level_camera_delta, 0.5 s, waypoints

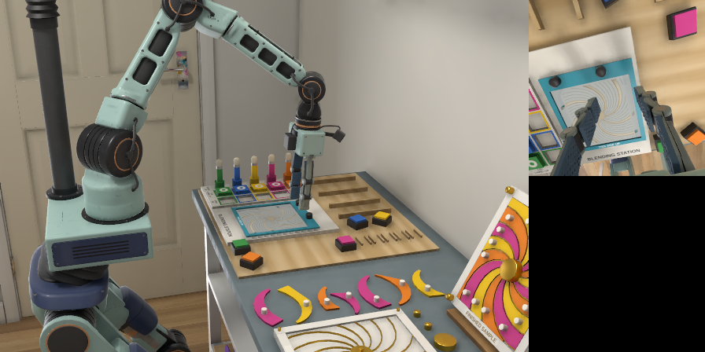R 87 647 1491, -9 100 -2, 30 1 -95, 56. Base. Camera 747, 0 37 93, 100 0 0

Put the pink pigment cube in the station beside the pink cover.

R604514400502498491500
